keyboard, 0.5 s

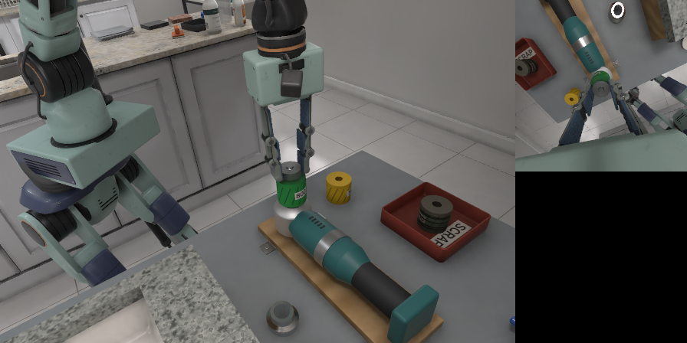R 19 314 463, 0 100 1, -94 1 -33, 34. Base. Camera 476, -6 57 82, 99 11 0

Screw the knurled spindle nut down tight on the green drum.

> a1 f1 e57 j1 x34
